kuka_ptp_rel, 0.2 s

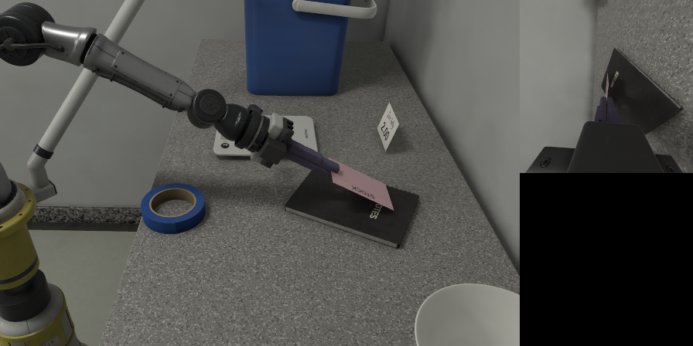R joints -43 -4 80 43 133 2 -43, 472 449 992, 63 62 -47, -33 -33 -88, 0. Camera 875 -117 1469, -58 57 -58, 69 72 1

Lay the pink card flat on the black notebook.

PTP_REL {A1 0.01, A2 -0.38, A3 2.19, A4 -1.79, A5 0.08, A6 0.01, A7 -0.08}
GRIP(0.1)
